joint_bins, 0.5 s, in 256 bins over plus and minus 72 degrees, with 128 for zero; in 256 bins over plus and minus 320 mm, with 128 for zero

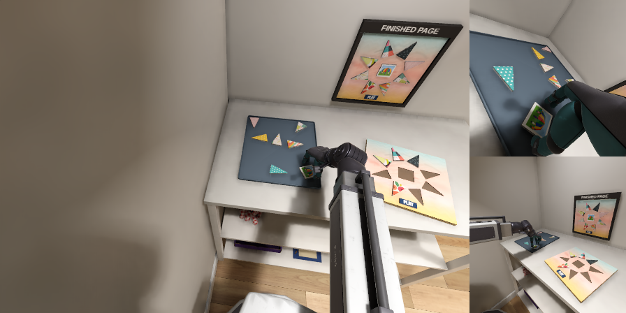R joints -12 83 38 23 -53 -40, 622 195 36, 0 0 -100, 72 69 0, 66, tips 15 7 122, 24 88 123, 6 88 123, -8 31 78, -18 32 71. Torso joints 657. Base. Camera 20 207 770, 55 29 -78, 48 -88 0

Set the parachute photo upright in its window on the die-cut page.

128 124 128 129 132 127 181 128 128 128 128 128 128 128 128 128 128 128 128 128 128 128 128 128 128 128
